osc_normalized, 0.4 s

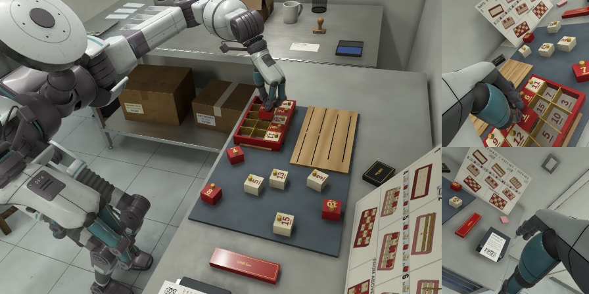R 590 -415 283, -1 0 -100, 100 0 -1, 119, tips 21 -14 152, 30 130 154, 6 130 155. L 691 301 105, -1 -1 -100, -88 48 1, 0, tips 21 -47 153, 34 -65 154, 9 -68 154. Base. Camera 957 -644 765, -33 69 -65, 93 36 -9

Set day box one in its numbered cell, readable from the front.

[0.000, 0.000, 0.000, 0.000, 0.000, 0.000, -1.00, 0.000, 0.000, 0.000, 0.000, 0.000, 0.000, 0.000, 0.000, 0.000, -0.009, 0.011, -0.012, 0.001, 0.001, 0.005, 1.00, 0.000, 0.000, 0.000, 0.000, 0.000, 0.000, 0.000, 0.000, 0.000, 0.000, 0.000, 0.000]
